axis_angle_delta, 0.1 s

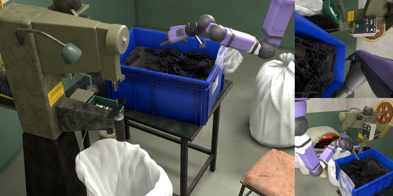R 492 68 368, 43 -56 -71, 81 58 3, 65, tips 15 -10 122, 16 103 119, 7 36 87, -9 31 78, -19 32 71. Base. Camera -117 1760 1370, 33 -73 -59, -92 -38 -4

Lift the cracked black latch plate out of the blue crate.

position: 0.0 0.0 -0.4; gripper: 6.4; thumb: 0.0 0.2 0.0; index: 0.0 -0.1 0.1; middle: 0.0 0.0 0.1; ring: 0.0 0.0 0.0; little: 0.1 0.0 0.0
base: 0.0 0.0 0.0
